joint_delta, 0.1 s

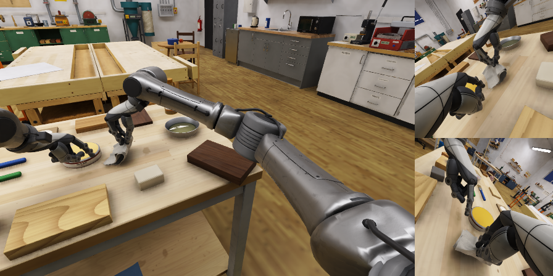R joints 75 35 -48 73 83 -68 -11, 797 -67 69, 3 5 -100, 52 85 5, 0, tips 17 39 135, 25 52 135, 7 54 135, -11 52 132. L joints 94 53 -89 81 -83 43 -156, 712 75 61, -6 -12 -99, -89 45 0, 0, tips 27 -85 102, 31 -119 132, 5 -44 70, -11 -40 64. Torso joints 576. Camera 137 -41 447, 75 -39 -53, -46 -89 0

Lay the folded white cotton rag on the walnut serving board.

R506498501496502496500501t502518493i497491497m499495498r500500500 Lt500499500i500500500m500500499r500500500
